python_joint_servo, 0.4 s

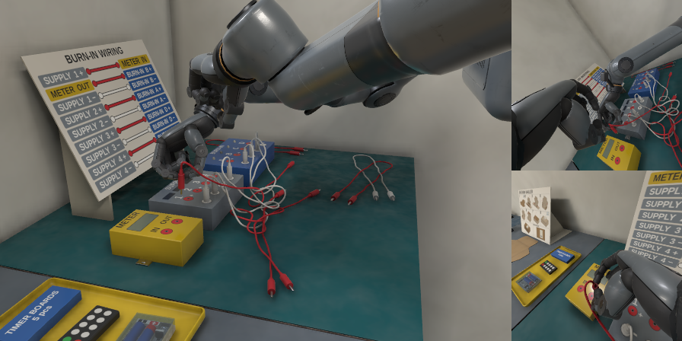R joints 38 26 -45 91 54 -52 49, 598 68 121, -28 59 -76, 95 28 -13, 0, tips 14 34 108, 25 55 110, 6 45 63, -14 42 56. L joints 34 92 -55 137 25 -13 56, 503 119 260, 30 -33 -90, -63 64 -45, 7, tips 17 -30 108, 25 -63 109, 6 -44 75, -13 -40 66. Torso joints 702. Base. Camera 252 762 424, 26 -90 -35, -96 -28 0
right.servo_j([0.667, 0.446, -0.779, 1.584, 0.944, -0.913, 0.850])
right.gripper.move(0.000)
right.move_thumb(0.014, 0.034, 0.108)
right.move_index(0.025, 0.055, 0.110)
right.move_middle(0.006, 0.045, 0.063)
right.move_ring(-0.014, 0.042, 0.056)
left.servo_j([0.589, 1.608, -0.964, 2.395, 0.438, -0.221, 0.970])
left.gripper.move(0.007)
left.move_thumb(0.017, -0.030, 0.108)
left.move_index(0.025, -0.063, 0.109)
left.move_middle(0.006, -0.044, 0.075)
left.move_ring(-0.013, -0.040, 0.066)
torso.move(0.702)
base.move(0.000, 0.000, 0.000)

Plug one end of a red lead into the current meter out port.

right.servo_j([0.694, 0.375, -0.783, 1.431, 1.053, -0.847, 0.737])
right.move_thumb(0.020, 0.053, 0.098)
right.move_index(0.024, 0.037, 0.097)
right.move_ring(-0.013, 0.042, 0.057)
left.servo_j([0.588, 1.609, -0.964, 2.395, 0.437, -0.219, 0.971])
left.move_index(0.026, -0.063, 0.109)
left.move_ring(-0.013, -0.041, 0.066)
